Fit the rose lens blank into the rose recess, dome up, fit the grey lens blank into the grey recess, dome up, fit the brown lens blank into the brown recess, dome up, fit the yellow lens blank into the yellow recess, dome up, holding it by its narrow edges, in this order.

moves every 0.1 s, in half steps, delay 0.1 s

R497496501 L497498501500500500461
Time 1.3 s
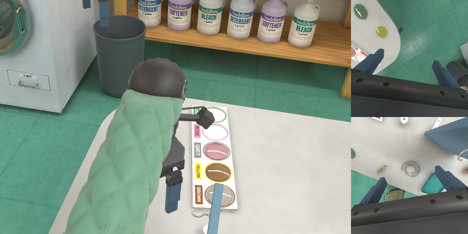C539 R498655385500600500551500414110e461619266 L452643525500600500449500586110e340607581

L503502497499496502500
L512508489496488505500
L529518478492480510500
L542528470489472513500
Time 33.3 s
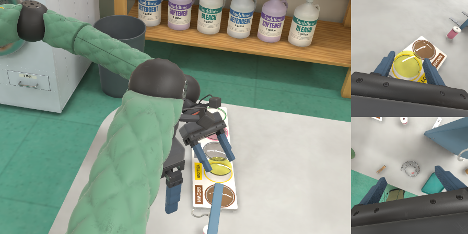C539 R498655385500600500551500414110e461619266 L539706451547554430417500444064e400658544

hold
L498506499
L498514499
L498518499
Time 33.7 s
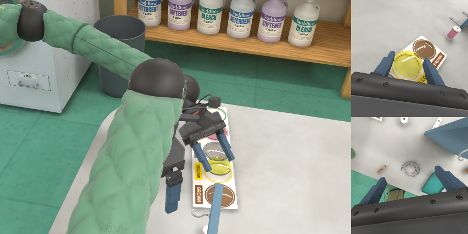C539 R498655385500600500551500414110e461619266 L539706451547554430417500444064e400658544

L497514501
L497510501
L497504501498500499510
L498500499498500499507
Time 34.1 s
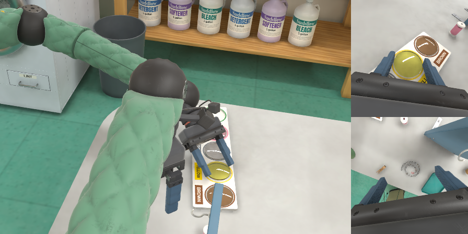C539 R498655385500600500551500414110e461619266 L539710451547554430417500444064e400661543

hold
hold
hold
hold
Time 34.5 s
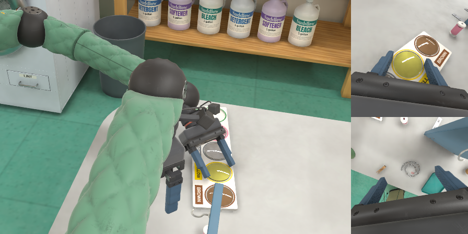C539 R498655385500600500551500414110e461619266 L539711451547554430417500444071e399662543

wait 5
L498496499
hold
hold
hold
L496486501
L496476501500500500519e510490491
L495460502e508478494
L494446506e505478498
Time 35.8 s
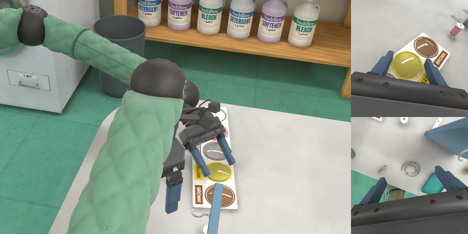C539 R498655385500600500551500414110e461619266 L539709451547554430417500444071e400660544

L488430515
L484422522
L482416526
L481418523
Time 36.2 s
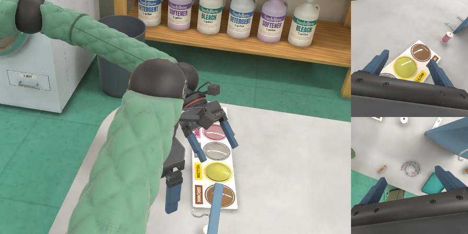C539 R498655385500600500551500414110e461618266 L538695454547554430417500444090e398652547

L484428522
L486444516e499478502
Re507502509 L490462511
L493474508
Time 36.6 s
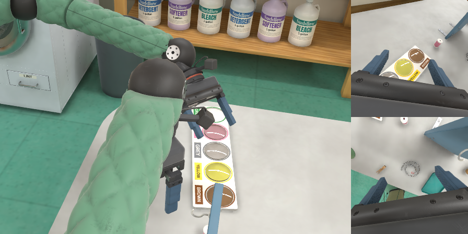C539 R498655385500600500551500414110e461618265 L535681458547554430417499444090e394644552

L494494504
hold
hold
hold
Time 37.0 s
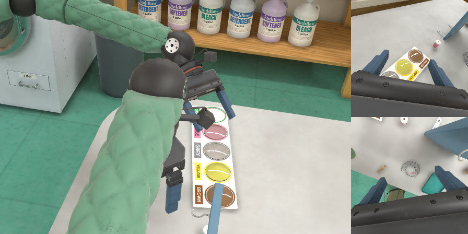C539 R498655385500600500551500414110e461619266 L534678459547554430417499444090e393643553

hold
hold
hold
hold
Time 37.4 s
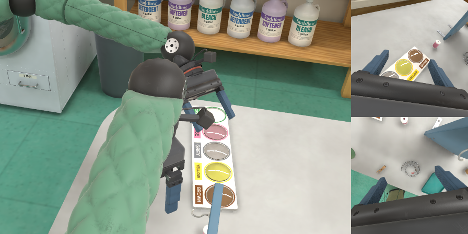C539 R498655385500600500551500414110e461619266 L534678459547554430417500444090e393643553

hold
hold
hold
hold
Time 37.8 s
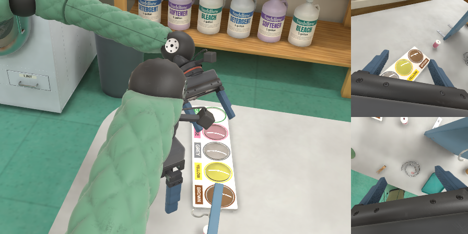C539 R498655385500600500551500414110e461619266 L534678459547554430417499444090e393643553

done
